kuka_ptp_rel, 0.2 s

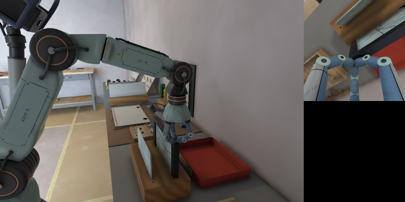R joints 2 12 87 1 71 -25, 477 -12 1036, -1 1 -100, 92 39 0, 3, tips 0 -10 132, 8 4 132, -8 6 133. Torso joints 188. Base. Camera 239 -539 1374, 26 92 -30, 96 -28 -2

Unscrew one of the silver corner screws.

PTP_REL {A1 -0.02, A2 0.14, A3 -0.20, A4 -0.15, A5 0.20, A6 -23.94}
GRIP(0.3)
SET_middle({middle_x 0.0, middle_y -0.9, middle_z -0.5})
